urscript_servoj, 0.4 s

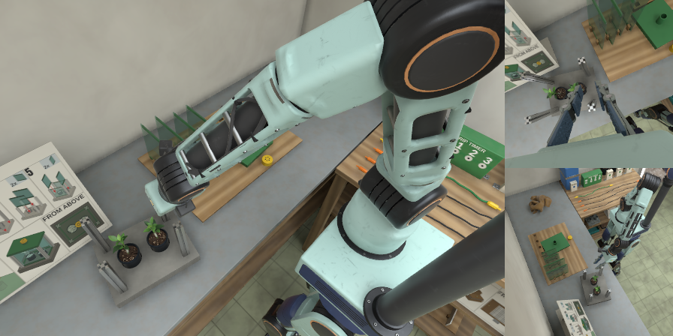R joints -73 21 -28 125 -33 25 87, 409 258 249, 45 -9 -89, -18 -98 1, 31. Torso joints 438. Base. Camera 35 426 869, 39 -48 -78, -73 -69 6
servoj([-1.2740, 0.3692, -0.4907, 2.1864, -0.5733, 0.4424, 1.5118])
rq_move(197)
set_torso([0.438])
set_base([0.000, 0.000, 0.0000])

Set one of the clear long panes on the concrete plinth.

servoj([-0.7765, 0.4124, -0.2529, 2.0073, -0.3121, 0.4675, 0.9440])
rq_move(203)
